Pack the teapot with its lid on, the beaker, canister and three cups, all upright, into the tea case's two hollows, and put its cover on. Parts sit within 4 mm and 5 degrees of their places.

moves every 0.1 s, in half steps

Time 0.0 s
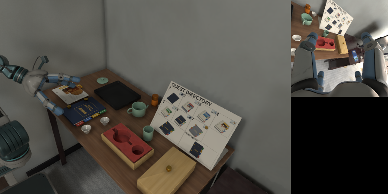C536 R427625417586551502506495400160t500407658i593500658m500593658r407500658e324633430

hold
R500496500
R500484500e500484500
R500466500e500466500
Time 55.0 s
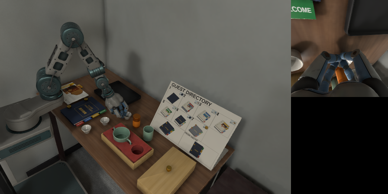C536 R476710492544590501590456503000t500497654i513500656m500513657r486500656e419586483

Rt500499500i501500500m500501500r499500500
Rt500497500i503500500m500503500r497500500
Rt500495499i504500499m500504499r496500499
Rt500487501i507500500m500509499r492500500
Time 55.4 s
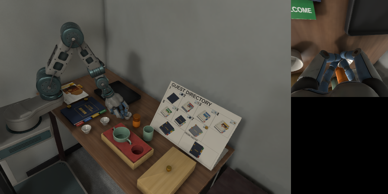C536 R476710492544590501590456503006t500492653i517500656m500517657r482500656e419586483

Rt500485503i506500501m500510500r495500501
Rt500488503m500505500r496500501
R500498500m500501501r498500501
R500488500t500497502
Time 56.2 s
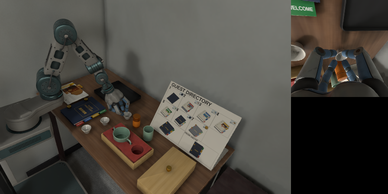C536 R476701492544590501590456503028t500476658i523500657m500523658r477500657e413582481

R500450498
R502462500
R502476500
R500488500
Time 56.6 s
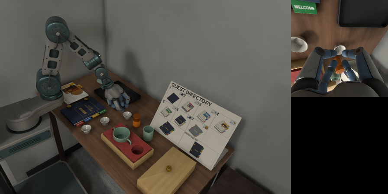C536 R476694492544590501590456503028t500476658i523500657m500523658r477500657e406579478

hold
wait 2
Ri501500501m500501500r499500501
Rt500490503i514500504m500510503r484500505
Rt500468507i545500506m500533507r451500506
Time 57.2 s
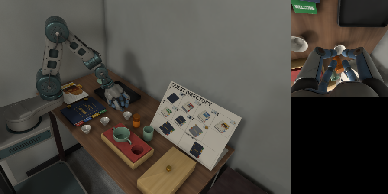C536 R476694492544590501590456503033t500474658i526500659m500526658r473500659e405579477

Rt500449504i571500497m500552504r425500495
Rt500450498i578500483m500554497r427500484
Rt500463493i559500477m500541493r445500476
Rt500479494r470500482
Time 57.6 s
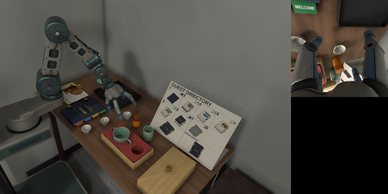C536 R476694492544590501590456503148t500416660i608500650m500583661r393500650e405579477

Ri514500489m500511497r483500488
Ri507500494r493500494
Rt500506500i504500496m500495499r496500497
R504494496500496500500t500513500m500488500
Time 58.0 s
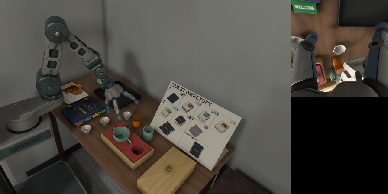C536 R476694492544590501590456503160t500408657i623500639m500592658r377500639e405579477

R508488490498492498500t500512500m500489500
R515482482496486496500t500511500m500489500
R521478477494480494500t500512500m500489500
R529474469490474492500t500512500m500489500
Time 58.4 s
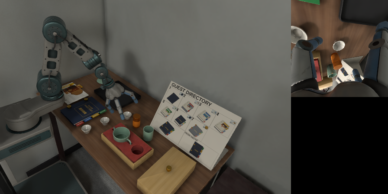C536 R479691489546589503588454513133t500425658i624500638m500577658r376500638e404578474

R535472461488470490500t500511500m500489500
R537476457484468490500t500512500m500489500
R539478455482468491500t500512500m500489500
R539482455480470493500t500512500m500489500
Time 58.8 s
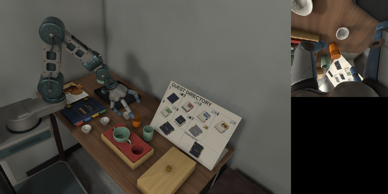C536 R487686481551586504579451537105t500440658i624500638m500564658r376500638e405577467

R541484455478472495500t500512500m500489500
R541488455476472499500t500505500m500489500
R539494457474474503500t500505500m500489500
R539496459472474505500t500505499m500495499
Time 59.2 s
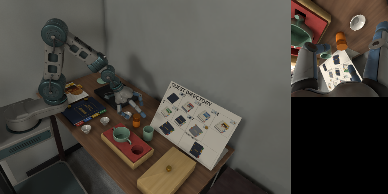C536 R495683471551586500568459561082t500450658i624500638m500551658r376500638e410578463

R537498461472476507500t500514497i497500502m500485496r503500503
R535500463472478509500t500504500i499500500m500493499r501500500
R535504463474480511500t500497501i501500499m500500501
R535506467474480513500
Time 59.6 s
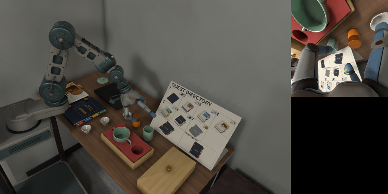C536 R503683463546588491558477578066t500457657i623500639m500542657r377500639e418580462

R533508471476482515500m500504501r499500499
R527510477480484513500
R521512483484488512500
R514510486488492508500
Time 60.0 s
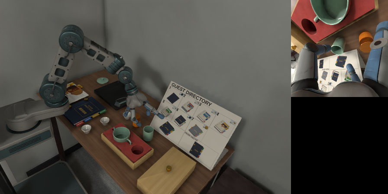C536 R508685458538591483550496587073t500454658i624500638m500546658r376500638e426583463

R510506492492494504500
R504502496496498502500
hold
hold
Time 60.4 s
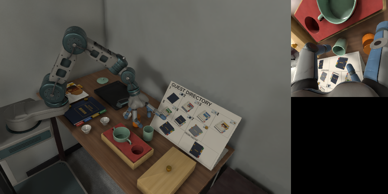C536 R509686457537591480548500588073t500454658i624500638m500546658r376500638e429584463

R504510498
R508522494
R514534490
R516542488
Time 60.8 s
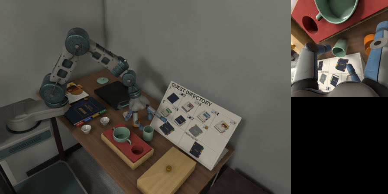C536 R511690455537591480548500588074t500454658i624500638m500546658r376500638e432586463

R518544489500498498500
R518542491
R512532492
R508522494
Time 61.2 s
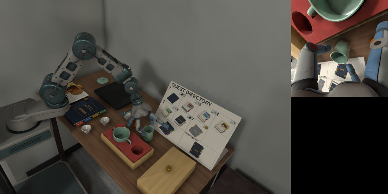C536 R514699453537591480547500588074t500454658i624500638m500546658r376500638e439590462

hold
hold
R500500500
hold
hold
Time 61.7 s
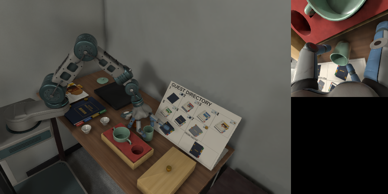C536 R515700453538591480547500588074t500454658i624500638m500546658r376500638e440591462

Rt500512500m500488500
hold
Rt500502499m500496499
Rt500508497i496500503m500486495r502500502
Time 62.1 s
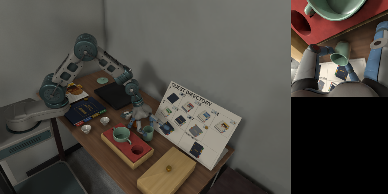C536 R515700453538591480547500588057t500462657i624500638m500538657r376500638e440591462

Rt500516494i493500506m500476490r505500504
Rt500522492m500468486r507500506
R500492500t500521492i493500505m500469486r507500506
R500482500i493500505m500468486r507500505
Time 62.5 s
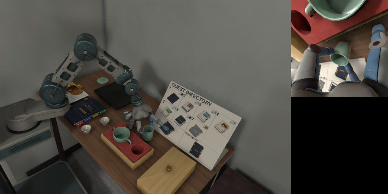C536 R515699453538591480547500588051t500465656i616500645m500535656r383500645e439591462

R500466500i493500505r507500505
R500452500500496500500i493500505r507500505
R498434496500488500500i493500505r507500505
R496420492500478500500i493500504r507500505
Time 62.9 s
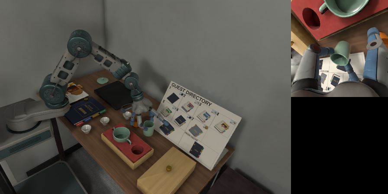C536 R515688453539590482542500591051t500465656i608500650m500535657r392500651e434587460

R492410484500470500500i493500504r505500503
R491402476500466500500i492500504r501500500
R485400466500466502500i493500504r498500499
R481402455500464502500r501500500
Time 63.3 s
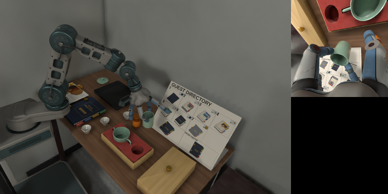C536 R512668448542591492519500598051t500465656i599500655m500535657r394500652e421580453

R476416443500466500500
R472436431500468500500
R470464429500470502500r504500502
R472494431500474502500m500468485r505500502
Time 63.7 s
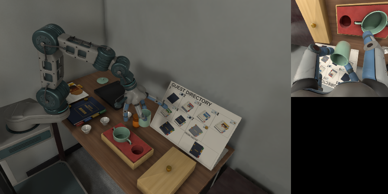C536 R507657434542591501496501600051t500465656i598500656m500535657r398500654e411577443

R474528435502474500500
R474560439502470500500r504500502
R478578449500468500500
R485582464500470500500
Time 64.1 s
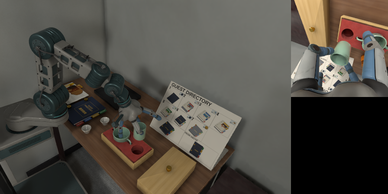C536 R502670423541591510475500597051t500465656i598500656m500535657r402500656e413577434

R489574478500474500500
R492564484500478500500
R496548490500484500500
R498536496500490500500
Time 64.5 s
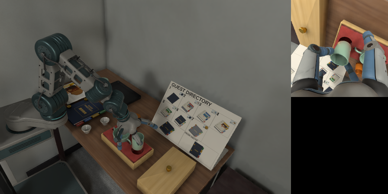C536 R501682420539591516461500592051t500465656i598500656m500535657r402500656e421579426

R498520498500494500500
R498508500
hold
hold
hold
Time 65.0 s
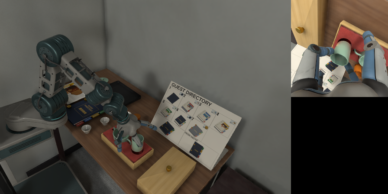C536 R501684420539591517459500591051t500465656i598500656m500535657r402500656e422580425

R500502500
R502504500
R502508500500498500500
R504510500
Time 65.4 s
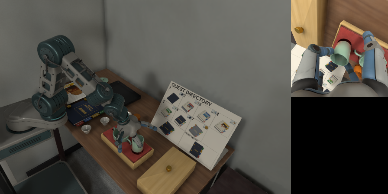C536 R501686420538591517459500591051t500465656i598500656m500535657r402500656e423580424

R502518498
R500524500
R500534500
R500538500
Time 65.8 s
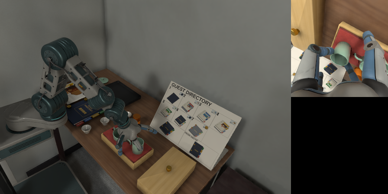C536 R501692420538591517459500591051t500465656i598500656m500535657r402500656e427582423

R500536500
R498530500
R498520500
R500512500
